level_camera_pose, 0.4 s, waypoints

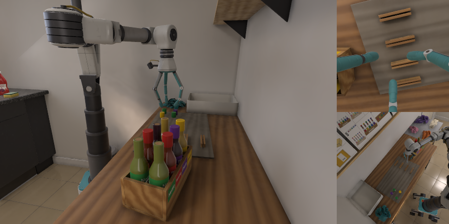R 0 218 809, 3 100 1, 78 -3 63, 56, tips 0 -34 199, 30 17 199, -30 17 199. Base. Camera 427, 0 30 95, 100 -1 0
R500554452503600501578497563056t500500500i500500500m500500500 B500500500

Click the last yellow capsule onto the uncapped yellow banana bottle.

R496564491502600501578498563055t500501500
